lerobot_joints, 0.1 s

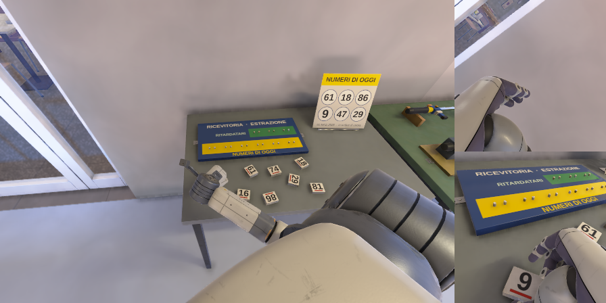R joints 0 13 -17 104 -28 -82 106, 509 -281 37, 43 8 -90, 19 -98 0, 38, tips 15 11 125, 16 83 126, 6 43 74, -10 40 66, -22 39 59. L joints 42 24 -17 129 -139 55 -73, 528 48 594, 21 -97 11, -98 -21 -4, 96, tips 15 12 123, 21 -106 124, 4 -106 125, -13 -107 122, -28 -104 102. Torso joints 920. Base. Head -40 48. Camera 111 -50 712, 52 -43 -74, -64 -77 0
{"right_j1.pos": 0.1, "right_j2.pos": 13.2, "right_j3.pos": -16.5, "right_j4.pos": 103.8, "right_j5.pos": -27.9, "right_j6.pos": -82.4, "right_j7.pos": 106.1, "right_grip.pos": 39, "right_thumb_x.pos": 15.2, "right_thumb_y.pos": 10.6, "right_thumb_z.pos": 124.7, "right_index_x.pos": 15.5, "right_index_y.pos": 83.2, "right_index_z.pos": 125.7, "right_middle_x.pos": 6.1, "right_middle_y.pos": 43.5, "right_middle_z.pos": 73.9, "right_ring_x.pos": -10.1, "right_ring_y.pos": 40.4, "right_ring_z.pos": 66.2, "right_little_x.pos": -21.6, "right_little_y.pos": 39.1, "right_little_z.pos": 59.4, "left_j1.pos": 42.3, "left_j2.pos": 24.4, "left_j3.pos": -17.1, "left_j4.pos": 129.0, "left_j5.pos": -138.6, "left_j6.pos": 55.3, "left_j7.pos": -73.4, "left_grip.pos": 100, "left_thumb_x.pos": 15.0, "left_thumb_y.pos": 12.0, "left_thumb_z.pos": 123.1, "left_index_x.pos": 21.1, "left_index_y.pos": -105.6, "left_index_z.pos": 124.2, "left_middle_x.pos": 4.0, "left_middle_y.pos": -106.2, "left_middle_z.pos": 125.3, "left_ring_x.pos": -12.6, "left_ring_y.pos": -106.9, "left_ring_z.pos": 121.5, "left_little_x.pos": -28.2, "left_little_y.pos": -104.4, "left_little_z.pos": 102.2, "t1.pos": 919.9, "forward.pos": 0.0, "left.pos": 0.0, "turn_left.pos": 0.0, "pan.pos": -39.6, "tilt.pos": 48.0}

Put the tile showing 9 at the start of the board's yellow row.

{"right_j1.pos": -0.3, "right_j2.pos": 13.0, "right_j3.pos": -16.6, "right_j4.pos": 102.5, "right_j5.pos": -28.4, "right_j6.pos": -81.0, "right_j7.pos": 106.9, "right_grip.pos": 40, "right_thumb_x.pos": 15.2, "right_thumb_y.pos": 10.3, "right_thumb_z.pos": 124.7, "right_index_x.pos": 15.6, "right_index_y.pos": 83.4, "right_index_z.pos": 125.7, "right_middle_x.pos": 6.1, "right_middle_y.pos": 43.5, "right_middle_z.pos": 74.1, "right_ring_x.pos": -10.1, "right_ring_y.pos": 40.4, "right_ring_z.pos": 66.2, "right_little_x.pos": -20.7, "right_little_y.pos": 39.4, "right_little_z.pos": 59.4, "left_j1.pos": 42.2, "left_j2.pos": 24.4, "left_j3.pos": -17.1, "left_j4.pos": 129.0, "left_j5.pos": -138.6, "left_j6.pos": 55.3, "left_j7.pos": -73.4, "left_grip.pos": 100, "left_thumb_x.pos": 15.0, "left_thumb_y.pos": 12.0, "left_thumb_z.pos": 123.1, "left_index_x.pos": 21.1, "left_index_y.pos": -105.6, "left_index_z.pos": 124.2, "left_middle_x.pos": 4.0, "left_middle_y.pos": -106.2, "left_middle_z.pos": 125.3, "left_ring_x.pos": -12.6, "left_ring_y.pos": -106.9, "left_ring_z.pos": 121.5, "left_little_x.pos": -28.2, "left_little_y.pos": -104.4, "left_little_z.pos": 102.2, "t1.pos": 920.0, "forward.pos": -0.1, "left.pos": -0.1, "turn_left.pos": 0.0, "pan.pos": -39.6, "tilt.pos": 48.0}
